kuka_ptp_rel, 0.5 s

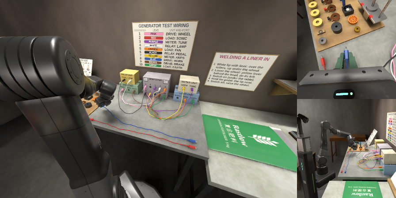R joints 26 19 91 33 44 -57, 533 -193 64, 60 14 -79, 22 -98 0, 15. Torso joints 240. Base. Head -42 34. Camera -104 -60 500, 61 -55 -57, -67 -74 0

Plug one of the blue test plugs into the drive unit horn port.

PTP_REL {A1 0.70, A2 1.48, A3 -5.59, A4 -15.69, A5 -4.29, A6 28.95}
GRIP(0.0)
